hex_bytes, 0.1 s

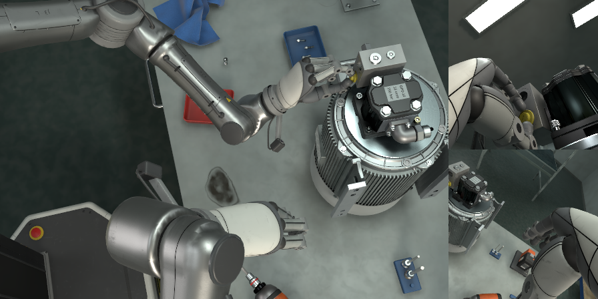R 3 816 156, 0 100 0, 98 0 22, 104, tips 9 -10 133, 25 112 135, 7 113 135, -11 113 131. L 209 1058 515, 98 1 18, 2 99 -13, 8, tips 17 -33 123, 18 -67 124, 7 -48 71, -11 -46 63. Camera 1492, -4 94 33, 100 4 0

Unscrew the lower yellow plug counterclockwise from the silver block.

8008008008008008000008008008008008008008008008008008008007FE7F77FD7FB7FC577FFF8007FA7F38008008008007F77F0800800800
